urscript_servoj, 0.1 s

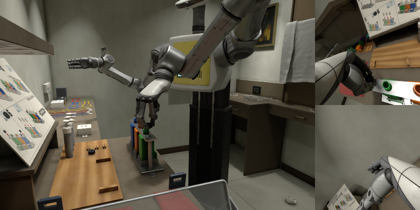R joints -28 45 55 113 -79 43 -123, 410 -560 376, 76 65 -3, 65 -76 -9, 104, tips 9 -10 133, 25 112 135, 7 113 135, -11 113 131. L joints 109 53 -127 134 38 -60 128, 565 123 170, 0 0 -100, -100 -8 0, 20, tips 16 -32 134, 26 -68 135, 7 -68 135, -11 -46 60. Torso joints 722. Base. Camera 1033 573 361, -74 -65 -20, -66 75 -1
servoj([-0.4851, 0.7865, 0.9601, 1.9771, -1.3830, 0.7556, -2.1417]) # right
rq_move(0) # right
set_thumb([0.009, -0.010, 0.133]) # right
set_index([0.025, 0.112, 0.135]) # right
set_middle([0.007, 0.113, 0.135]) # right
set_ring([-0.011, 0.113, 0.131]) # right
servoj([1.9022, 0.9280, -2.2092, 2.3447, 0.6673, -1.0555, 2.2390]) # left
rq_move(206) # left
set_thumb([0.016, -0.032, 0.134]) # left
set_index([0.026, -0.068, 0.135]) # left
set_middle([0.007, -0.068, 0.135]) # left
set_ring([-0.011, -0.046, 0.060]) # left
set_torso([0.722])
set_base([0.000, 0.000, 0.0000])

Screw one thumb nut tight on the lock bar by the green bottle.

servoj([1.8899, 0.9168, -2.2057, 2.3529, 0.6855, -1.0945, 2.2838]) # left
rq_move(243) # left
set_thumb([0.015, -0.044, 0.130]) # left
set_index([0.025, -0.063, 0.134]) # left
set_middle([0.007, -0.063, 0.133]) # left
set_ring([-0.011, -0.046, 0.061]) # left
set_base([0.000, 0.000, -0.0001])
